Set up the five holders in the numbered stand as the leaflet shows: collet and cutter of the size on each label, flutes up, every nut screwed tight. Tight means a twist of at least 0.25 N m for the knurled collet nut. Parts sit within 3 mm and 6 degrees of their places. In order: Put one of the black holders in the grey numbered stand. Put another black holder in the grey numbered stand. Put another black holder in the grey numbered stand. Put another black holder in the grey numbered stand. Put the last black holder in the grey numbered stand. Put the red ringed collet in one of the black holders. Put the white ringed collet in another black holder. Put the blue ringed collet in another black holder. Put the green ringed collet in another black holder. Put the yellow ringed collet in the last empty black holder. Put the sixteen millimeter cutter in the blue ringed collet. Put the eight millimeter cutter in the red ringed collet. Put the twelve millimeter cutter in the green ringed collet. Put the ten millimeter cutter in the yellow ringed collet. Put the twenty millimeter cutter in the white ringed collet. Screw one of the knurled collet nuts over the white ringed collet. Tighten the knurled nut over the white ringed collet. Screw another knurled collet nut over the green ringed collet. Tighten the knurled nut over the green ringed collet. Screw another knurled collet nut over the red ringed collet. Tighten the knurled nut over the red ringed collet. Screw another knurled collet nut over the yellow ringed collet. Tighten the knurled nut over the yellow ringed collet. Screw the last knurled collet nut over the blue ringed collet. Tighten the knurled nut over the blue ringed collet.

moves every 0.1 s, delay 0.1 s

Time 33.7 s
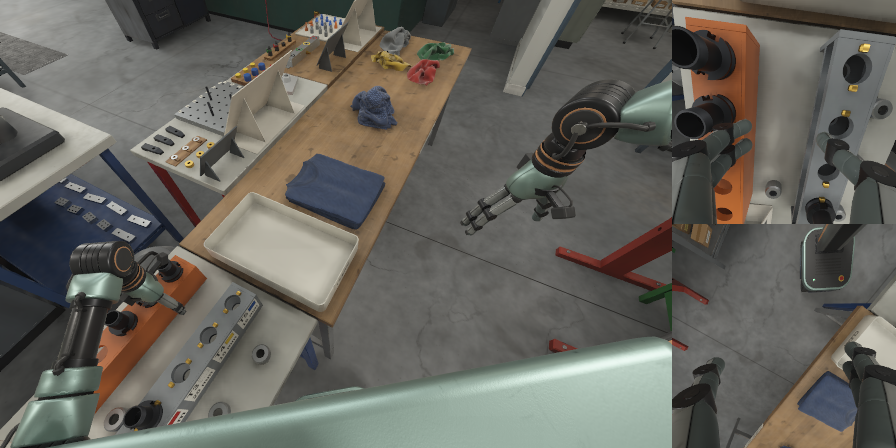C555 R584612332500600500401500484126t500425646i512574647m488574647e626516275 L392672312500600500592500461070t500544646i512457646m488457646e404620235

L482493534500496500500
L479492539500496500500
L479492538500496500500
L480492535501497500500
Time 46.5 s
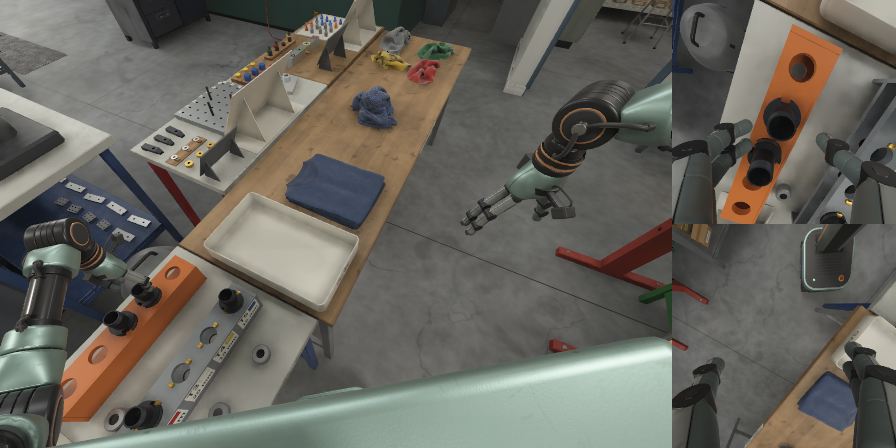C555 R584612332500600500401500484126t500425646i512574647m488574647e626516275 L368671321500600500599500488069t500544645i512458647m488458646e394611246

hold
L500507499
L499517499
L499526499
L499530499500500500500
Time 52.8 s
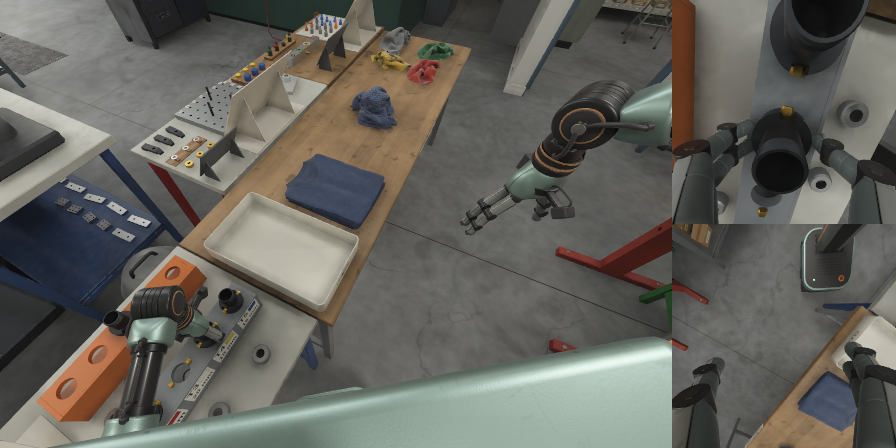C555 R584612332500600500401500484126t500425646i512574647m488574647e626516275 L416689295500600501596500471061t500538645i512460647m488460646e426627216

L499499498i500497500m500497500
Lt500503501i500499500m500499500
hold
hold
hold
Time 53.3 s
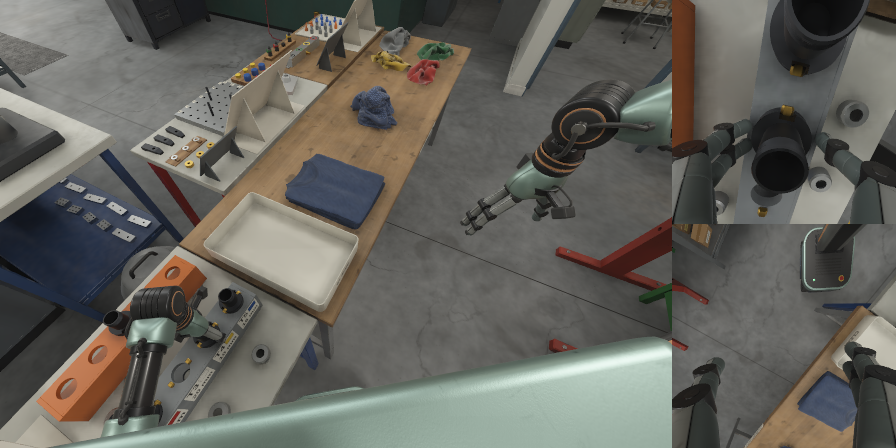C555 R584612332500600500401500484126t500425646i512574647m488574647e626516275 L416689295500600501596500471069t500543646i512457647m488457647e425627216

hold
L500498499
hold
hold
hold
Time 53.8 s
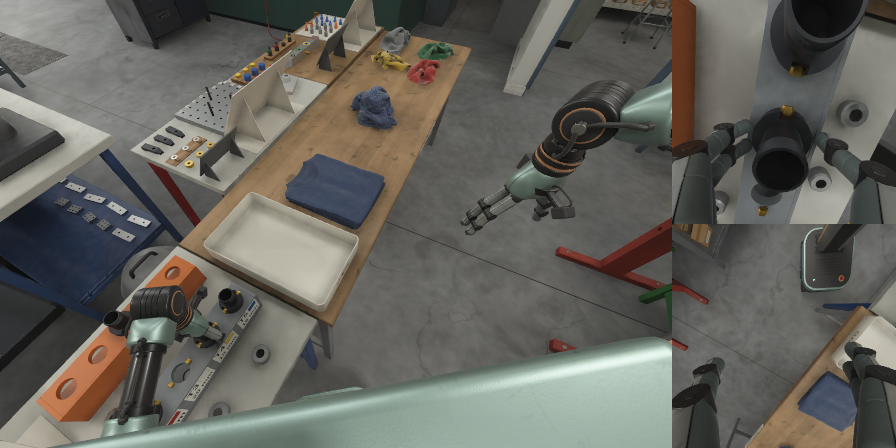C555 R584612332500600500401500484126t500425646i512574647m488574647e625516275 L416688295500600501596500471069t500543646i512457647m488457647e425627216

L499492499
L499483499
L499472499
L500465499
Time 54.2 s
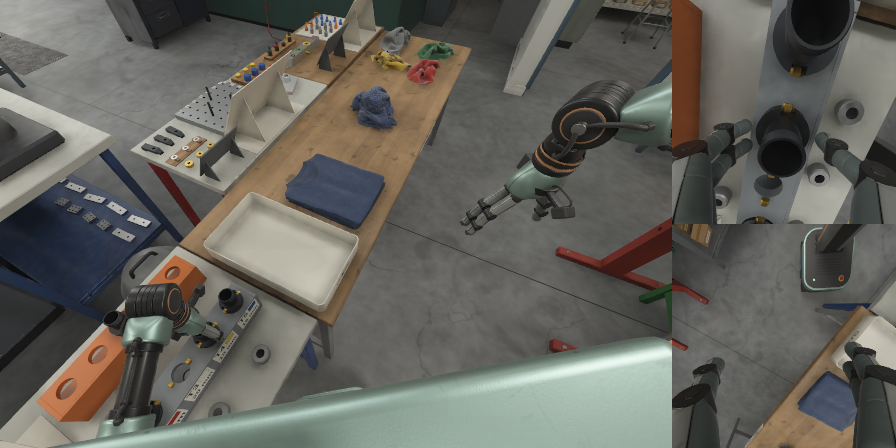C555 R584612332500600500401500484126t500425646i512574647m488574647e626516275 L416682295500600501596501471069t500543646i512457647m488457647e424626215

L498463499500498500500
L493466499500496500500
L484476501500494499500
L473486503500493499500
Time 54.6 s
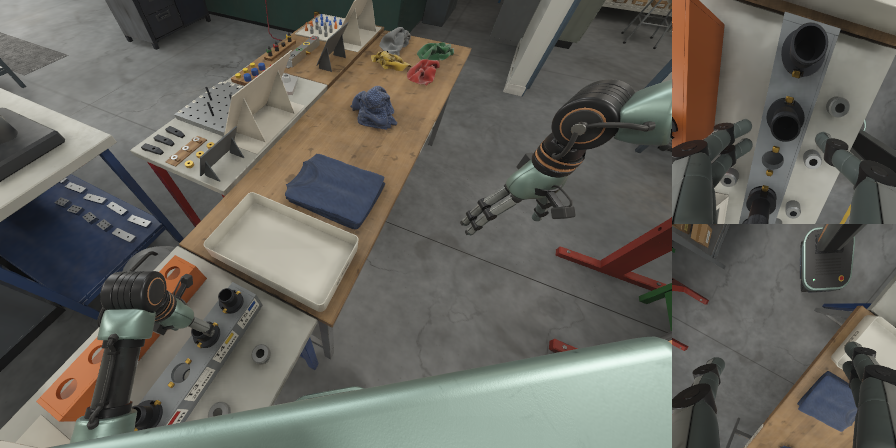C555 R584612332500600500401500484126t500425646i512574647m488574647e625516275 L414670296500600502597501474069t500543646i512457647m488457647e419625216

L462493504500491500500
L454497504499489500500
L450499505500488500500
L447499505500487500500
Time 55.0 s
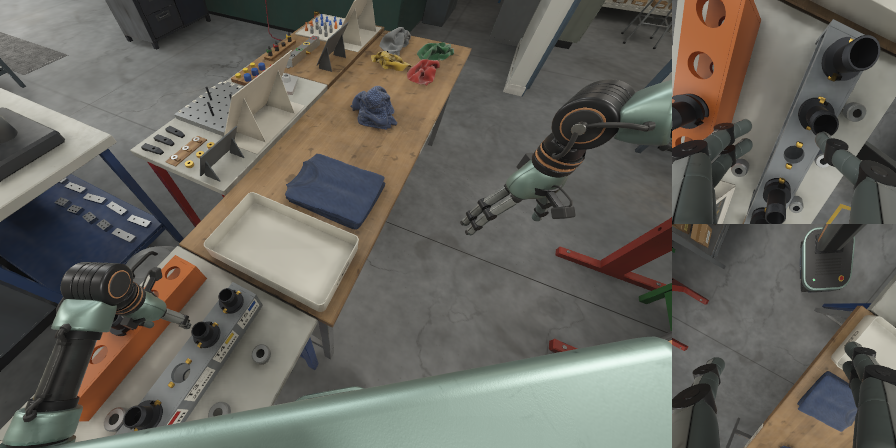C555 R584612332500600500401500484126t500425646i512574647m488574647e626516275 L398667298500600501599500488069t500543646i512457647m488457647e401618217

L448499505500487500500
L449498505500488500500
L452499505500489500500
L456499504500490500500
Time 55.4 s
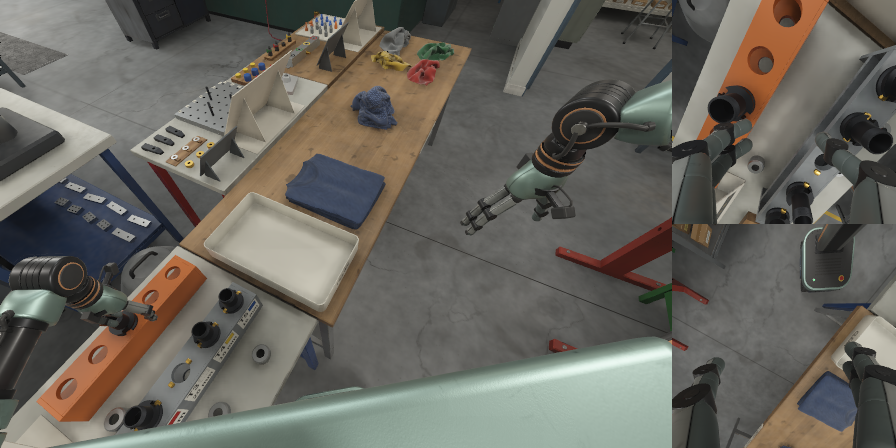C555 R584612332500600500401500484126t500425646i512574647m488574647e626516275 L376667300500600500600500506069t500543646i512457647m488457647e386607220

L463499503501491500500
L468499503501492501500
L476503502500494501500
L483507501500495501500
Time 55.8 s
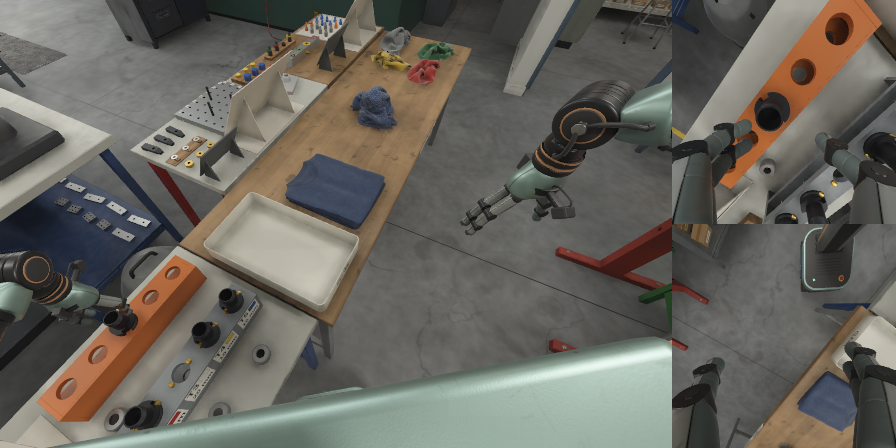C555 R584612332500600500401500484126t500425646i512574647m488574647e626516275 L361667302500600501598500519069t500543646i512457647m488457647e381602224

L492508500
L497507499500499500500
hold
hold
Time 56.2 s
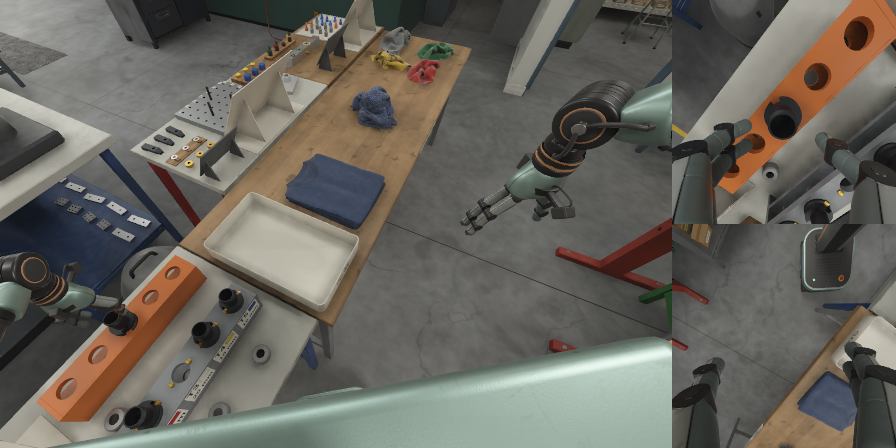C555 R584612332500600500401500484126t500425646i512574647m488574647e626516275 L358671302500600500598500522069t500543646i512457647m488457647e382603226

hold
L500508500
L500517501
L500526500
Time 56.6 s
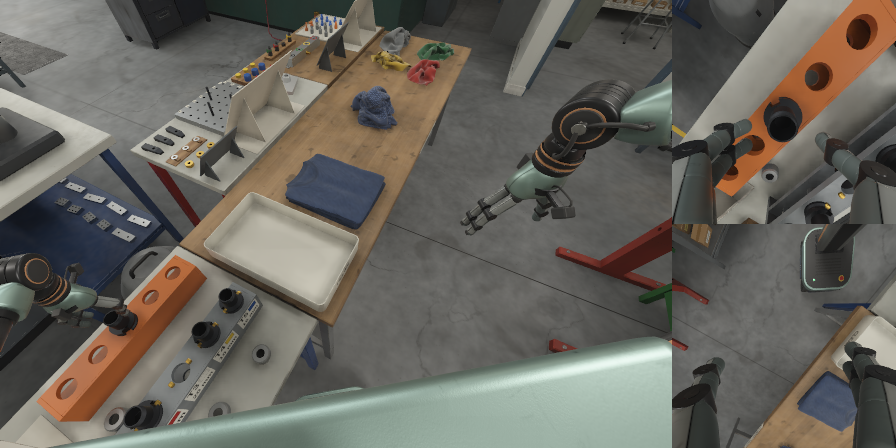C555 R584612332500600500401500484126t500425646i512574647m488574647e626516275 L358673303500600500598500522069t500543646i512457647m488457647e382604227

L500530499500500501500
L501528499
L501523499t500496500i500504500m500504500
L500516499t500488500i500512500m500512500
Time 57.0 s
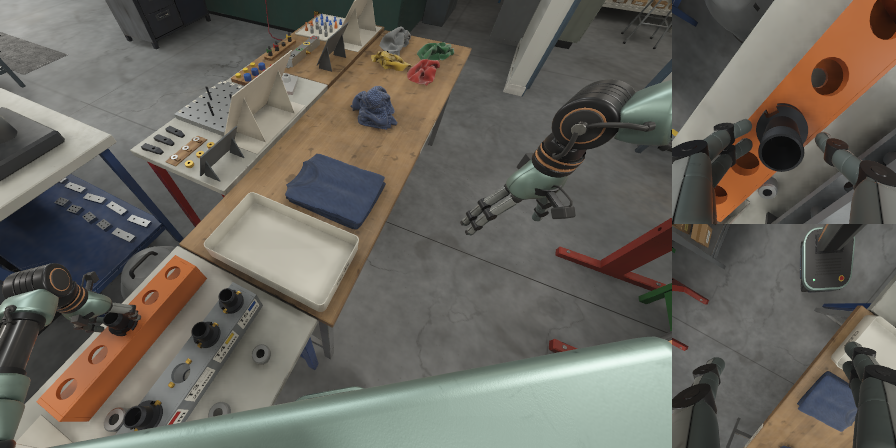C555 R584612332500600500401500484126t500425646i512574647m488574647e626516275 L358685302500600500598500522069t500543646i512457647m488457647e388609230

L500510499t500493500i500507500m500507500
Lt500492499i500506499m500506500
Lt500480495i500515497m500514497
Lt500468489i500525494m500525494
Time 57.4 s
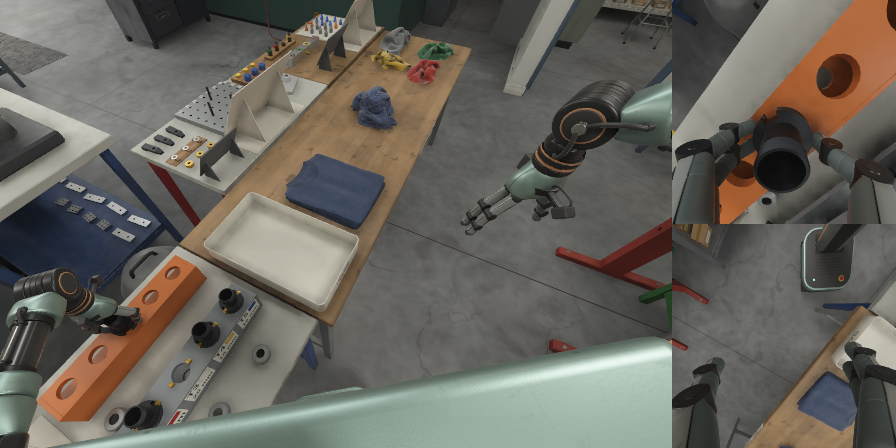C555 R584612332500600500401500484126t500425646i512574647m488574647e626516275 L358689303499600500598501522056t500536645i512463647m488464647e390611232

Lt500467488i500526493m500526493
Lt500464486i500530492m500530492
L500493499t500465487
L500485499
L500473499
L500461500
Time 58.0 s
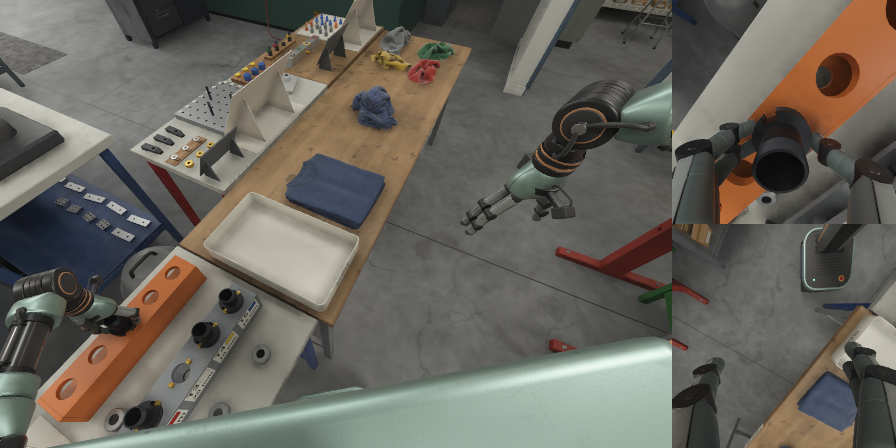C555 R584612332500600500401500484126t500425646i512574647m488574647e627516274 L359687302500600500597500522054t500535645i512464646m488464646e389609230

L501453499
L502448499
L502450499500504500500
L504459497500508500500
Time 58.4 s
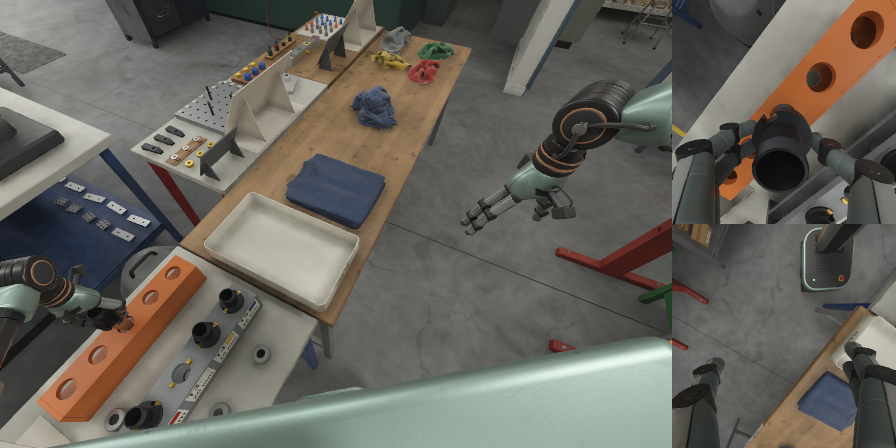C555 R584612332500600500401500484126t500425646i512574647m488574647e627517274 L358672302499600500598501522054t500535645i512464646m488464646e383604226

L510470493500513500500
L518478488500516500500
L525487483500518500500
L527492482500518500500
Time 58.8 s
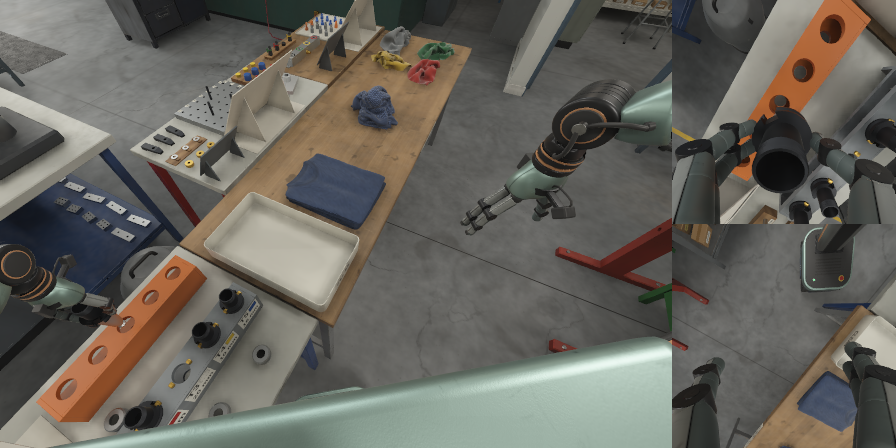C555 R584612332500600500401500484126t500425646i512574647m488574647e627516274 L362660300499600500600501505054t500535645i512464646m488464646e377596221

L529494481500519499500
L527495483500518499500
L527496483500518500500
L527496483500518500500
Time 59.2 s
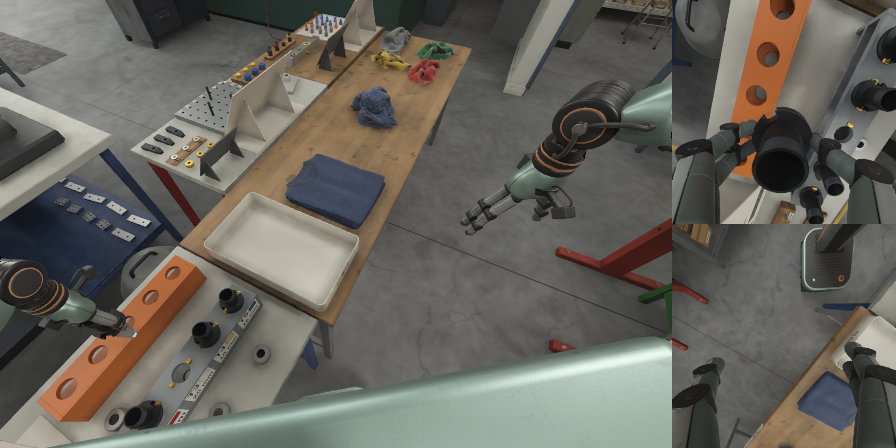C555 R584612332500600500401500484126t500425646i512574647m488574647e626516275 L373659293500600500598500479054t500535645i512464646m488464646e373590214

L527495482500518500500
L527495482500518499500
L527495482500518499500
L528495482500518500500
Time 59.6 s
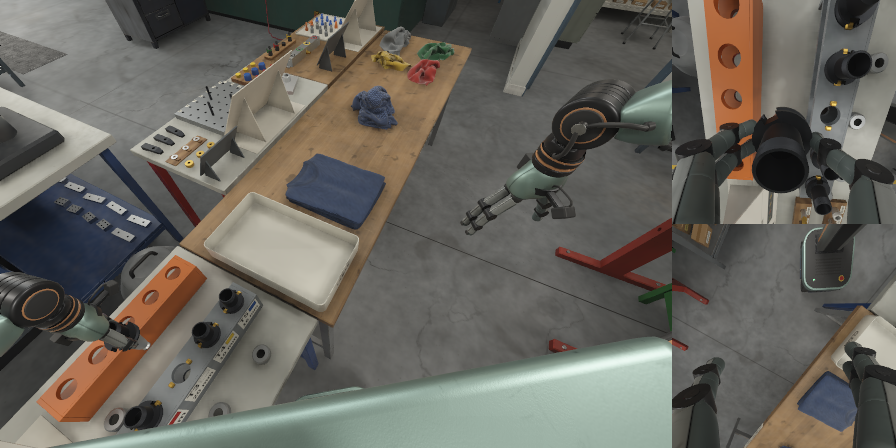C555 R584612332500600500401500484126t500425646i512574647m488574647e626516274 L384659286500600500589500454054t500535645i512464646m488464646e371583209

L527495483500518500500
L526495483500517500500
L527495483500517500500
L527496483500517499500
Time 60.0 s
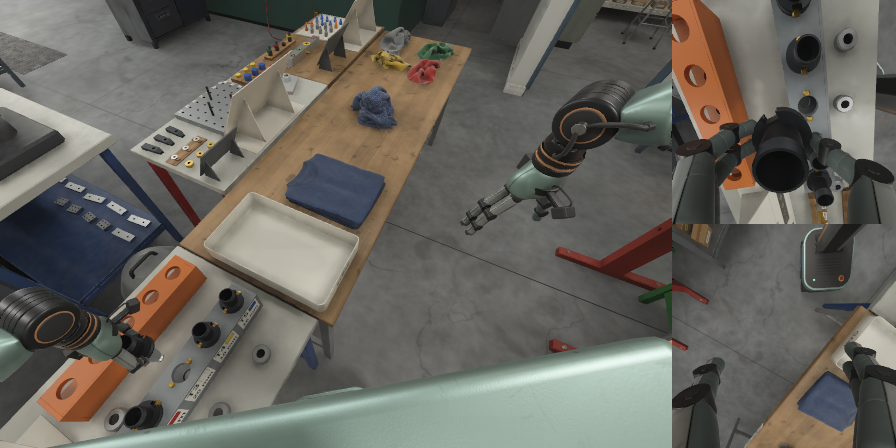C555 R584612332500600500401500484126t500425646i512574647m488574647e626516275 L394659279500600500574500433054t500535645i512464646m488464646e370579206

L523500485499516499500
L516503489499512500500
L510504494500508500500
L505503497
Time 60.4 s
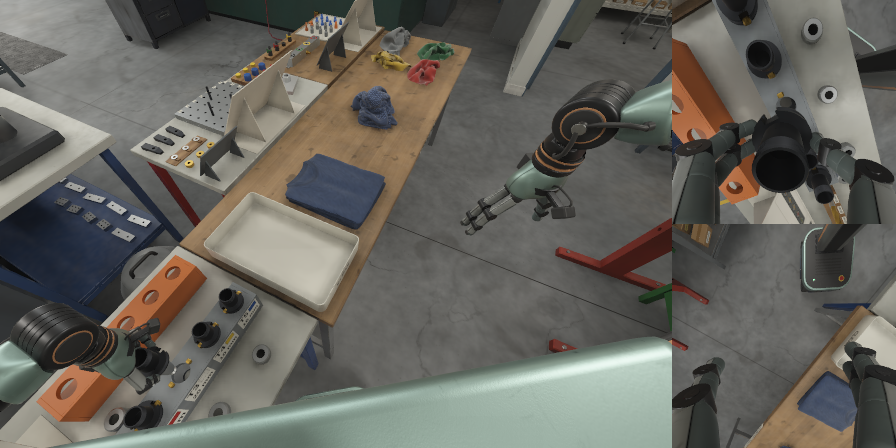C555 R584612332500600500401500484126t500425646i512574647m488574647e626516275 L404661273500600500556499417054t500535645i512464646m488464646e376588200

L502501499
L501498500
hold
hold
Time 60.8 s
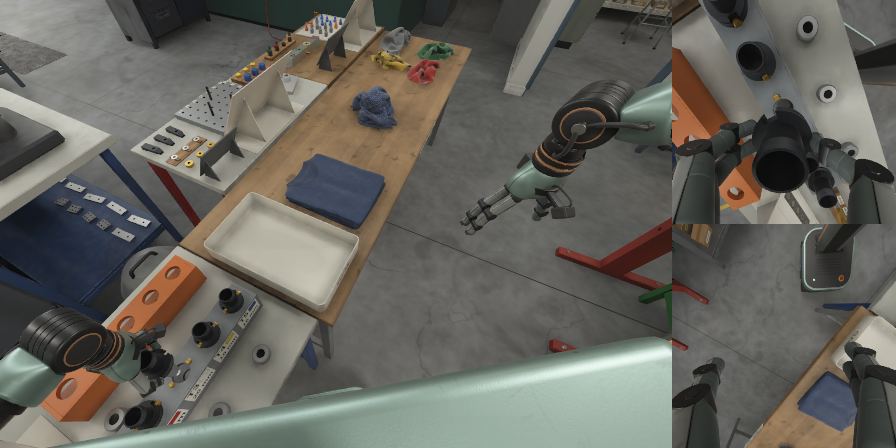C555 R584612332500600500401500484126t500425646i512574647m488574647e626516275 L404662273500600500555499416054t500535645i512464646m488464646e378591199

hold
hold
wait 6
L502503499501501500500
L502511498
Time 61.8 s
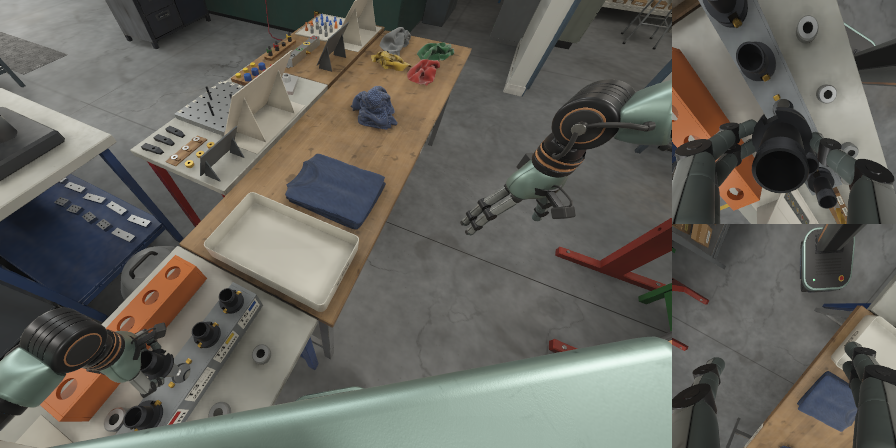C555 R584612332500600500401500484126t500425646i512574647m488574647e626516275 L404663273500600500555500416054t500535645i512464646m488464646e380592198

L501521498501500501500
L501529499502500501500
L502532499
L502530499
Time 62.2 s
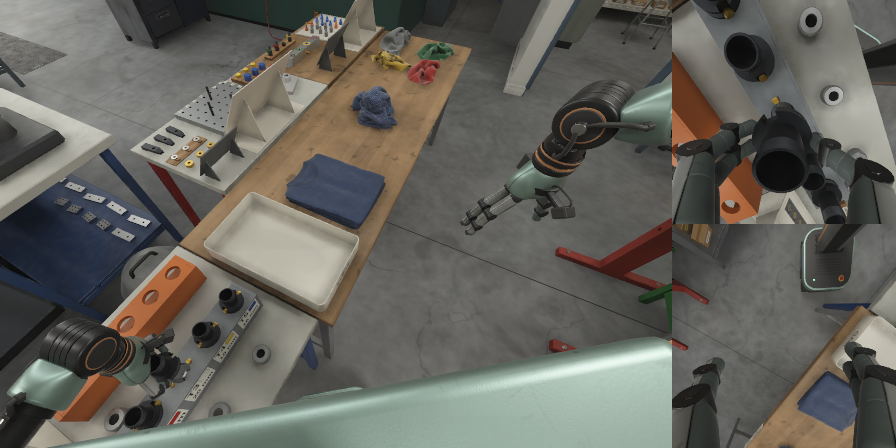C555 R584612332500600500401500484126t500425646i512574647m488574647e626516275 L404672273500600501554501416054t500535645i512464646m488464646e390602195

L501525499
L501518499
L500512499
L501508499
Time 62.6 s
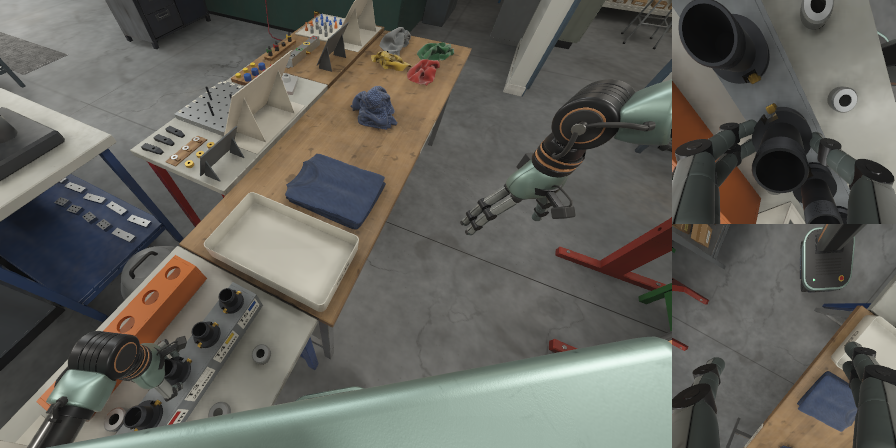C555 R584612332500600500401500484126t500425646i512574647m488574647e626516275 L404685273500600501554501416054t500535645i512464646m488464646e401610194

L501505499
L501506499t500473492i500523495m500523495
Lt500491498i500508499m500508499
Lt500501500i500499500m500499500
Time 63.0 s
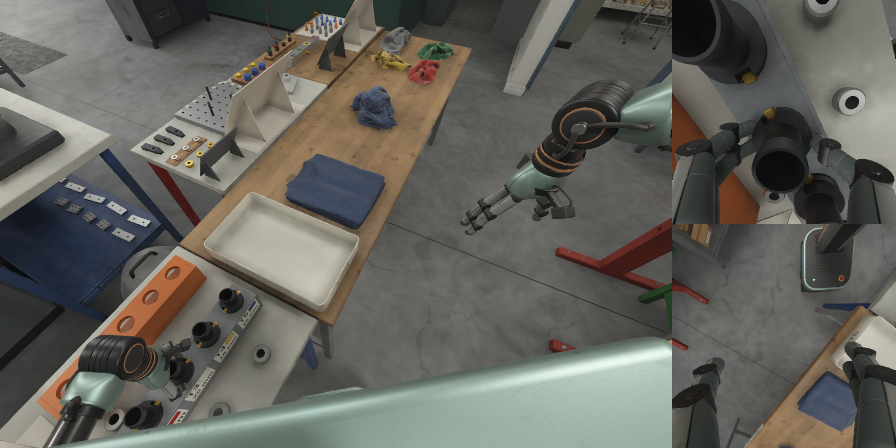C555 R584612332500600500401500484126t500425646i512574647m488574647e626516275 L405689273500600502554502416054t500535645i512464646m488464646e405613194

Lt500502500i500498500m500498500
Lt500503500i500497500m500497500
Lt500503500i500496500m500496500
Lt500507500i500495500m500495500
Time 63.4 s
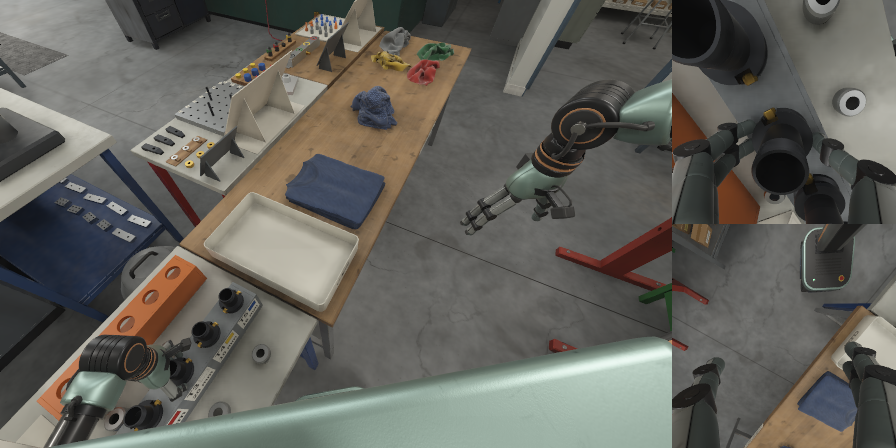C555 R584612332500600500401500484126t500425646i512574647m488574647e626516275 L404689273500600502554502416059t500538645i512461647m488461647e404613195

Lt500505500i500497500m500497500
Li500499500
hold
Lt500500501
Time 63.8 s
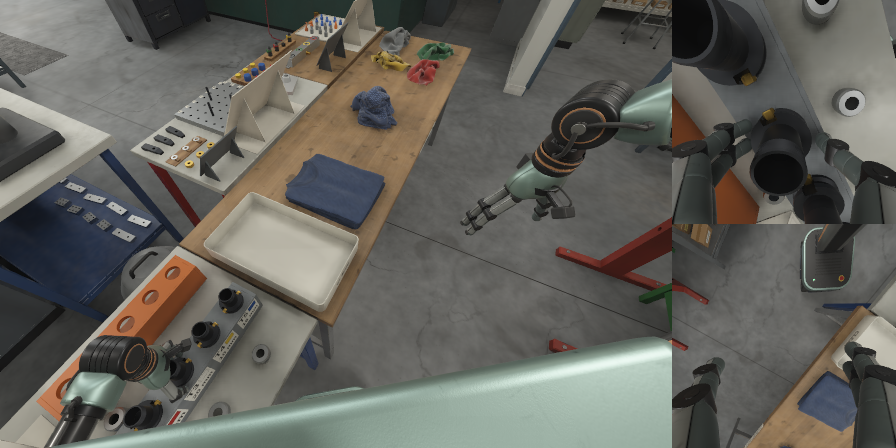C555 R584612332500600500401500484126t500425646i512574647m488574647e625516275 L404689273500600502554502416069t500543645i512457647m488458647e404613195

hold
hold
L500499499
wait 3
L499499499
L498499499
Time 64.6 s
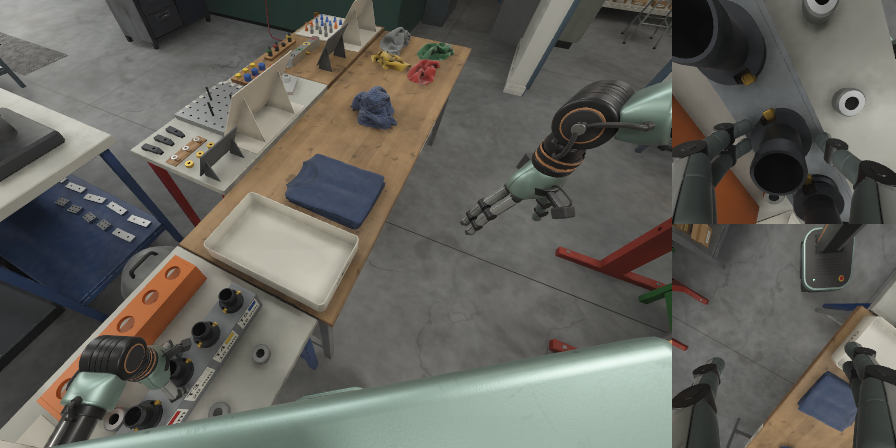C555 R584612332500600500401500484126t500425646i512574647m488574647e626516275 L404689273500600502554502416069t500543646i512457647m488458647e404613194

hold
hold
hold
L500492499
L500483499
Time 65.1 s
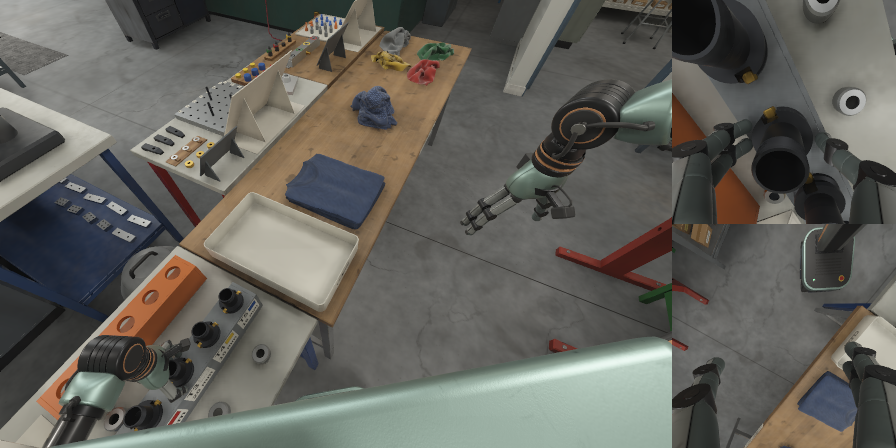C555 R584612332500600500401500484126t500425646i512574647m488574647e626516275 L404689273500600502554502416069t500543646i512457647m488458647e404612194

L499471500
L499463500t500496500i500504500m500504500
L497461500500503500500t500488500i500512500m500512500
L494466500500505500500i500512500m500512500
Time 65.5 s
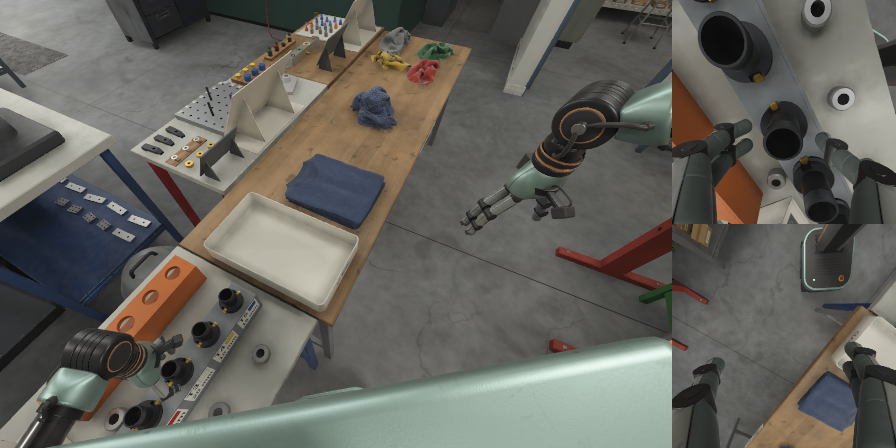C555 R584612332500600500401500484126t500425646i512574647m488574647e625516275 L404678273499600502554502416067t500543646i512458647m488458647e395606194

L484475503499507500500t500499500i500501500m500501500
L474484506499509499500t500490498i500508499m500508499
L466491509499510499500t500496500i500504500m500504500
L462495510500510500500t500490498i500508499m500508499
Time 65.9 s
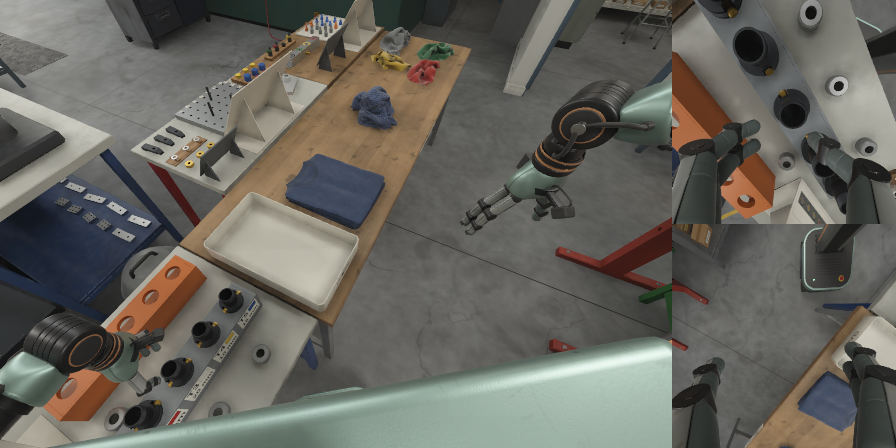C555 R584612332500600500401500484126t500425646i512574647m488574647e625516275 L398668275500600501545501411049t500534646i512467647m488467647e378590200

L464497510500509500500t500480494i500516496m500516496
L468497508500509500500t500502500i500500501m500500501
L476501506500508500500i500496501m500496501
L483506504500506500500m500492502
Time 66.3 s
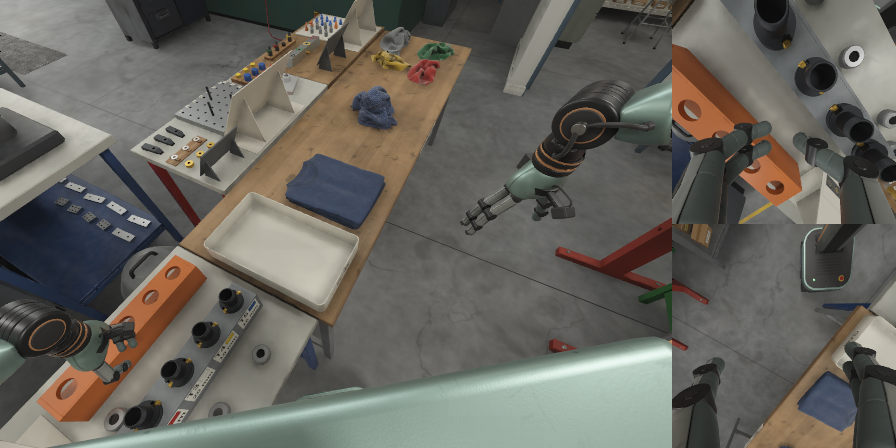C555 R584612332500600500401500484126t500425646i512574647m488574647e626516275 L383666279500600500533500406022t500518642i512479645m488479645e369577206

L491508501500503500500
L496507500
hold
hold
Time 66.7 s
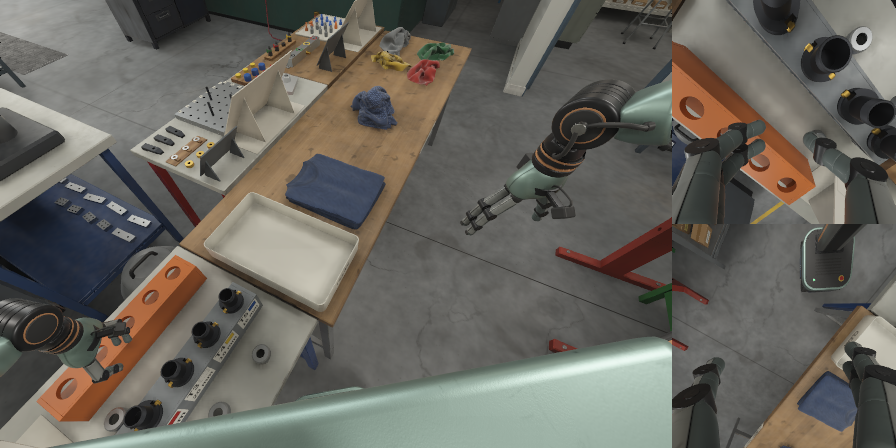C555 R584612332500600500401500484126t500425646i512574647m488574647e626516275 L378669280501600500528500404041t500530645i512472646m488472647e371583206

L500499499
L500499499500501500500
hold
hold
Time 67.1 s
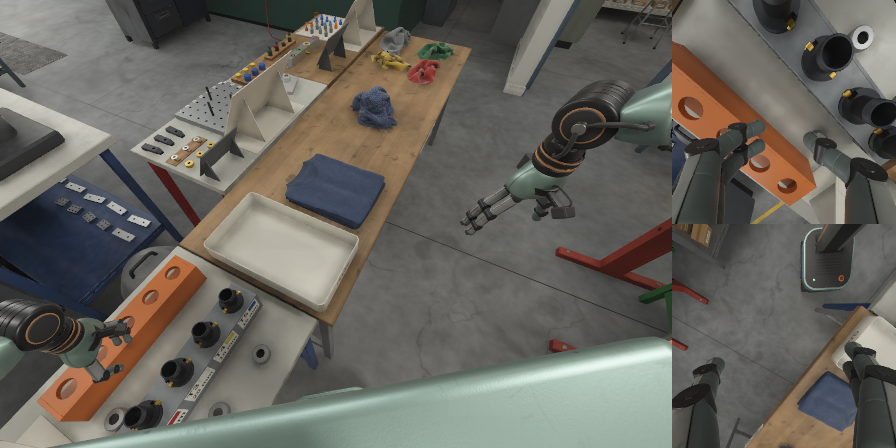C555 R584612332500600500401500484126t500425646i512574647m488574647e626516275 L378669280500600500527500404041t500530645i512472646m488472647e371583206

hold
B498501506
B493502516
B488504528
B483505540
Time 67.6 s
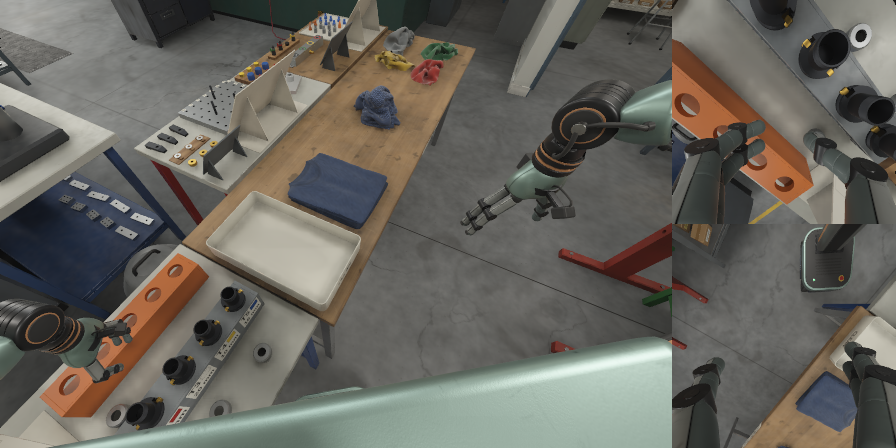C555 R584612331500600500401500484126t500425646i512574647m488574647e625516274 L378669280500600500527500404041t500530645i512472646m488472647e371583202

B479506550
B474507559
B471508568
B469508573
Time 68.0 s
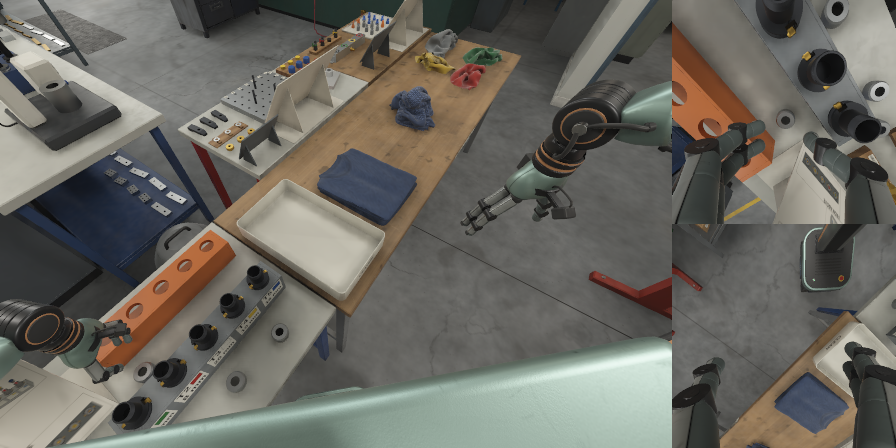C555 R584612331500600500401500484126t500425646i512574647m488574647e626517274 L378669280500600500527500404041t500530645i512472646m488472647e371583205

B467508578
B466509580
B465509582
B466509580
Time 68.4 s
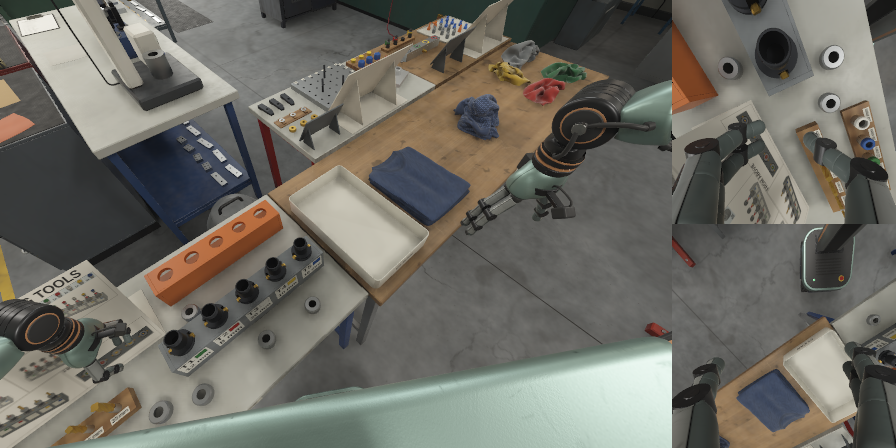C555 R584612332500600500401500484126t500425646i512574647m488574647e624516276 L378669280501600500527500404041t500530645i512472646m488472647e371583200

B467508577
B470508572
B472507566
B475507561
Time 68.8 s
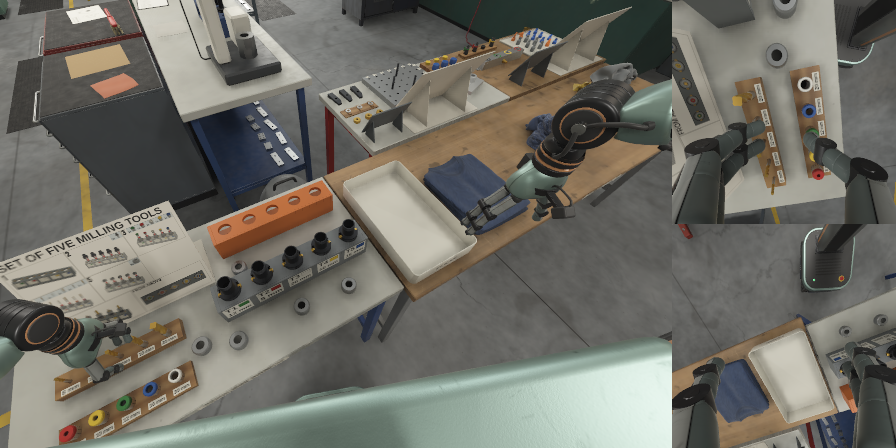C554 R584611332500600500401500484126t500425646i512574647m488574647e626516276 L378670281501600500527500404041t500530645i512472646m488472647e372583207

B478506551
L501499499 B483505540
B488504529
B494502517
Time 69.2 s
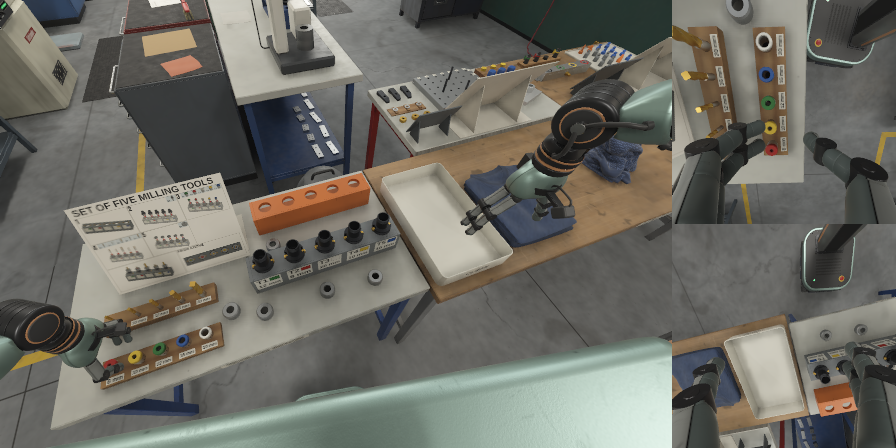C555 R584612332500600500401500484126t500425646i512574647m488574647e626516276 L378670281501600500527500404041t500530645i512472646m488472647e372583206

hold
hold
hold
hold
